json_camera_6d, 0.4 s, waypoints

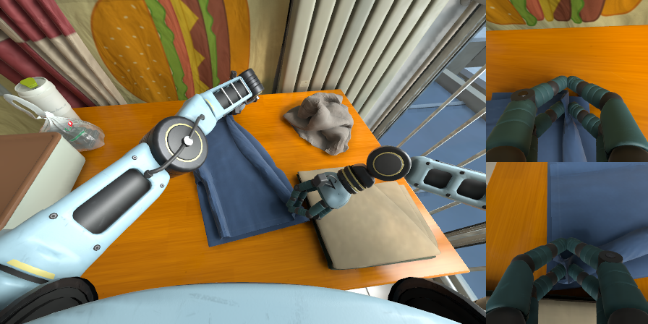R 140 118 478, -65 53 54, -19 -80 56, 0, tips 19 -6 131, 19 5 132, -19 8 130, -19 -8 130. L -68 -209 709, -38 1 93, 92 -7 38, 0, tips 19 6 131, 19 -5 132, -19 -9 131, -19 8 130. Base. Head 0 55. Camera 508, 0 -57 -82
{"right": {"position": [0.140, 0.118, 0.478], "rotation": [-0.730, -0.263, -0.631, -0.195, -0.804, 0.561], "gripper": 0.000, "thumb": [0.019, -0.006, 0.131], "index": [0.019, 0.005, 0.132], "middle": [-0.019, 0.008, 0.130], "ring": [-0.019, -0.008, 0.130]}, "left": {"position": [-0.068, -0.209, 0.709], "rotation": [-0.073, -0.997, -0.018, 0.923, -0.074, 0.377], "gripper": 0.000, "thumb": [0.019, 0.006, 0.131], "index": [0.019, -0.005, 0.132], "middle": [-0.019, -0.009, 0.131], "ring": [-0.019, 0.008, 0.130]}, "base": [0.000, 0.000, 0.000], "head": [0.001, 0.961]}

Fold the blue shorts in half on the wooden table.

{"right": {"position": [0.141, 0.118, 0.478], "rotation": [-0.730, -0.263, -0.630, -0.195, -0.804, 0.561], "gripper": 0.006, "thumb": [0.019, -0.012, 0.131], "index": [0.019, 0.012, 0.131], "middle": [-0.019, 0.012, 0.131], "ring": [-0.019, -0.011, 0.132]}, "left": {"position": [-0.068, -0.209, 0.709], "rotation": [-0.072, -0.997, -0.017, 0.924, -0.073, 0.376], "gripper": 0.006, "thumb": [0.019, 0.012, 0.131], "index": [0.019, -0.012, 0.131], "middle": [-0.019, -0.012, 0.131], "ring": [-0.019, 0.012, 0.132]}, "base": [0.000, 0.000, 0.000], "head": [-0.002, 0.960]}
